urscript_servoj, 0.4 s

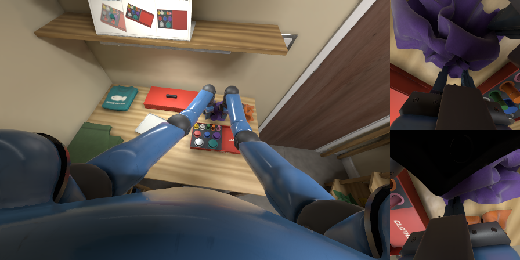R joints -10 43 47 0 -91 -84, 663 -117 14, 0 0 -100, 100 6 0, 4. L joints -20 50 33 0 -83 -42, 660 7 14, 1 -1 -100, -88 -47 0, 34. Torso joints 647. Base. Camera 96 9 756, 50 7 -86, 14 -99 0
servoj([-0.1669, 0.7529, 0.8260, 0.0025, -1.5813, -1.4609]) # right
rq_move(243) # right
servoj([-0.3439, 0.8812, 0.5797, 0.0049, -1.4518, -0.7348]) # left
rq_move(162) # left
set_torso([0.647])
set_base([0.000, 0.000, 0.0000])

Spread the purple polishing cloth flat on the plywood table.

servoj([-0.1668, 0.7565, 0.8093, 0.0021, -1.5722, -1.4610]) # right
rq_move(237) # right
servoj([-0.3447, 0.8939, 0.5477, 0.0010, -1.4421, -0.7334]) # left
rq_move(183) # left
set_base([0.000, 0.000, -0.0002])
